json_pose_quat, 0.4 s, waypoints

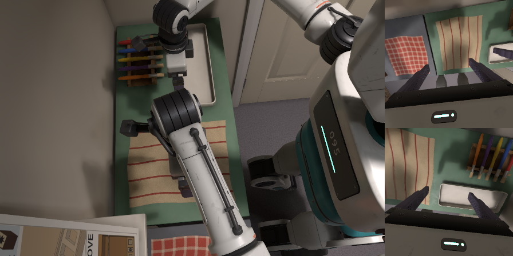R 439 -302 902, 0 0 -100, 0 -100 0, 128. L 440 -20 1008, 0 0 -100, 0 -100 0, 128. Base. Camera 423 176 1674, -1 -39 -92, -99 10 -3
{"right": {"position": [0.439, -0.302, 0.902], "rotation": [0.001, 1.000, -0.001, 0.001], "gripper": 0.128}, "left": {"position": [0.440, -0.020, 1.008], "rotation": [0.000, 1.000, 0.001, 0.000], "gripper": 0.128}, "base": [0.000, 0.000, 0.000]}

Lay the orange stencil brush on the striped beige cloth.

{"right": {"position": [0.493, -0.338, 0.893], "gripper": 0.088}, "left": {"position": [0.420, 0.005, 0.984], "rotation": [0.000, 0.994, -0.105, 0.001], "gripper": 0.087}}
